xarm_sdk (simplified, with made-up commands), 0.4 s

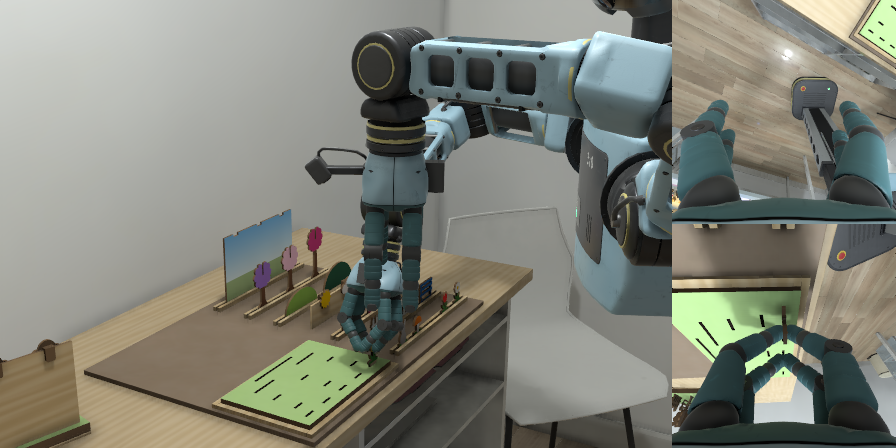R 422 -109 65, 12 36 -92, -91 41 4, 0, tips 19 -6 130, 19 8 130, -19 4 130, -19 -5 130. L 363 305 335, 0 0 -100, 0 -100 0, 112, tips 19 66 131, 19 -66 131, -19 -66 131, -19 66 131. Base. Camera 324 1222 676, 10 -95 -30, -99 -11 -1
right.set_servo_cartesian([422.4, -108.6, 64.8, 177.2, 22.4, -115.2])
right.set_gripper_position(0)
right.move_thumb(18.5, -5.5, 129.7)
right.move_index(18.6, 7.7, 130.4)
right.move_middle(-18.6, 4.4, 130.4)
right.move_ring(-18.6, -4.9, 129.9)
left.set_servo_cartesian([363.0, 305.5, 334.9, 179.9, 0.1, 0.0])
left.set_gripper_position(850)
left.move_thumb(18.6, 66.1, 131.0)
left.move_index(18.6, -66.1, 131.0)
left.move_middle(-18.6, -66.1, 131.0)
left.move_ring(-18.6, 66.1, 131.0)
base.move(0.0, 0.0, 0.0)

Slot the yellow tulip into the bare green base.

right.set_servo_cartesian([422.3, -109.2, 57.2, 177.4, 22.4, -115.2])
right.move_thumb(18.6, 17.7, 115.6)
right.move_index(18.6, -30.2, 100.5)
right.move_middle(-18.6, -31.0, 100.9)
right.move_ring(-18.6, 29.1, 102.9)
left.set_servo_cartesian([363.1, 305.5, 334.9, 179.9, 0.1, 0.0])
